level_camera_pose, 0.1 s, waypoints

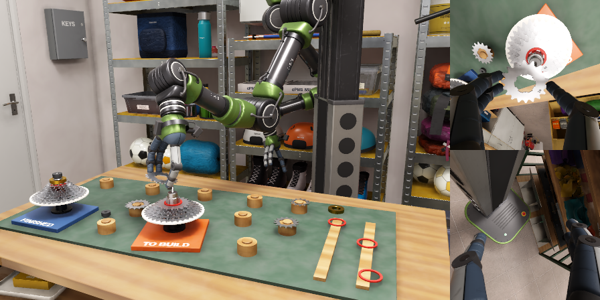R 219 508 1703, 8 82 -56, -58 -42 -70, 126, tips 0 -75 146, 12 74 147, -12 74 147. L -157 292 921, -25 97 2, 52 15 -84, 69, tips 0 44 146, 12 -43 147, -12 -43 147. Base. Camera 1352, 0 24 97, 100 2 0
R555627676508582444442458430126t500500500i500500500m500500500 L461573480475597502552515416069t500500500i500500500m500500500 B500500500

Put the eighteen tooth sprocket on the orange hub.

L464574481489599502540506409055t500494500i500505500m500505500
